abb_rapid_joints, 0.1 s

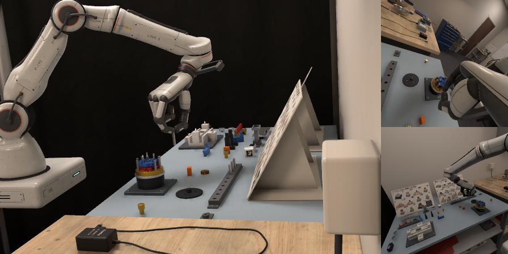R joints -25 30 85 -67 128 107, 535 110 148, -4 -10 -99, -56 -82 10, 0, tips 24 54 155, 26 77 157, 10 63 89, -14 61 80, -31 59 72. Torso joints 506. Base. Camera 948 -1182 424, -26 95 -19, 96 25 -9
MoveAbsJ [-25.2,29.9,85.2,-67.2,127.9,106.9], vmax, fine, tool0;
g_MoveTo 0.0;
Set_thumb [24.2,54.2,154.6];
Set_index [26.3,77.1,156.8];
Set_middle [9.5,63.5,89.5];
Set_ring [-14.2,61.1,79.7];
Set_little [-31.0,58.9,72.4];
Set_torso [506.2];
Set_base [0.0,0.0,0.0];

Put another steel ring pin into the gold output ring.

MoveAbsJ [-19.6,27.1,89.2,-61.7,134.5,114.9], vmax, fine, tool0;
Set_thumb [25.2,62.6,150.2];
Set_index [27.9,68.6,152.3];
Set_middle [9.5,63.5,89.4];
Set_ring [-14.4,61.4,79.1];
Set_little [-30.3,58.7,72.7];
Set_base [-0.1,0.1,0.0];
